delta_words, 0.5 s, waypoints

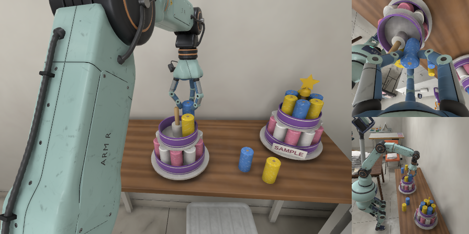R 21 319 558, -3 98 -20, 99 6 14, 36, tips 0 -26 146, 23 13 146, -22 13 146. Base. Camera 559, -4 55 84, 100 7 0

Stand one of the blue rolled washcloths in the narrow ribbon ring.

R down 25 near 1 cw 2 close 15t500515494i481488491m518489492 B500500500
